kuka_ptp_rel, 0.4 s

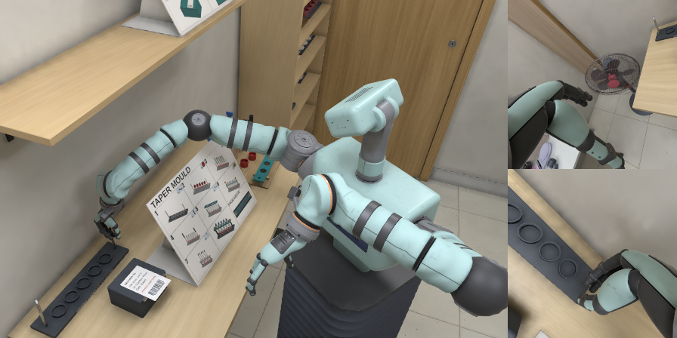R joints 99 66 -112 64 124 -76 95, 590 -424 100, -20 32 -93, 48 -79 -38, 13, tips 13 27 104, 18 52 105, 4 52 106. L joints 130 68 -82 115 126 -102 107, 439 114 376, 0 0 -100, -100 0 0, 81, tips 13 10 103, 18 -89 104, 3 -90 105. Torso joints 255. Base. Camera 813 524 1067, -48 -63 -61, -81 58 5

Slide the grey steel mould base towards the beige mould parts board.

R: PTP_REL {A1 1.03, A2 6.64, A3 -0.75, A4 8.07, A5 -3.04, A6 1.52, A7 1.20}
R: GRIP(12.6)
L: PTP_REL {A1 0.74, A2 0.01, A3 -0.04, A4 0.63, A5 0.49, A6 -0.33, A7 0.83}
SET_base({forward 0.1, left 0.0, turn_left 0.05})
